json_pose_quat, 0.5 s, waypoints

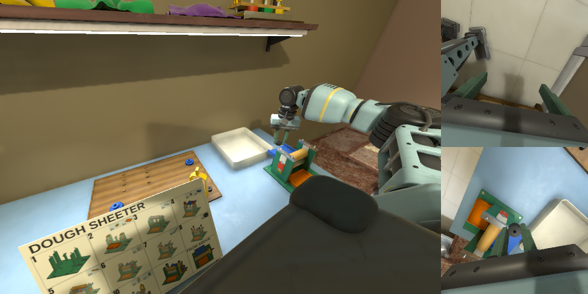R 417 -591 1063, 0 0 -100, 74 67 0, 25. L 14 324 417, -1 -1 -100, 2 100 -1, 110. Base. Camera 105 -49 1443, 67 -46 -59, -57 -82 0
{"right": {"position": [0.417, -0.591, 1.063], "rotation": [0.003, -0.405, -0.914, 0.000], "gripper": 0.025}, "left": {"position": [0.014, 0.324, 0.417], "rotation": [0.004, -0.008, -1.000, 0.003], "gripper": 0.110}, "base": [0.000, 0.000, 0.000]}

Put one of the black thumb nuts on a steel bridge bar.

{"right": {"position": [0.418, -0.592, 1.063], "rotation": [0.003, -0.405, -0.914, 0.001], "gripper": 0.017}, "left": {"position": [0.014, 0.323, 0.417], "rotation": [0.004, -0.009, -1.000, 0.002]}, "base": [-0.007, 0.007, -0.107]}
